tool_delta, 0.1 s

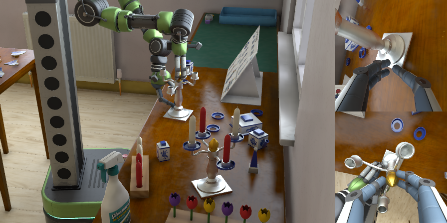R 41 674 1582, 0 100 0, 12 0 -99, 22, tips 0 -20 145, 12 19 147, -12 19 146. L 24 822 1634, 49 70 -51, -78 62 9, 4, tips 0 11 146, 12 -10 146, -12 -10 146. Base. Camera 1578, 0 47 88, 100 0 0

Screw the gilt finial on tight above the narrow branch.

R501501500499499497483t500509497i500492497m500492498 L497506503499500500523t500523506i500500500m500500501 B500500500
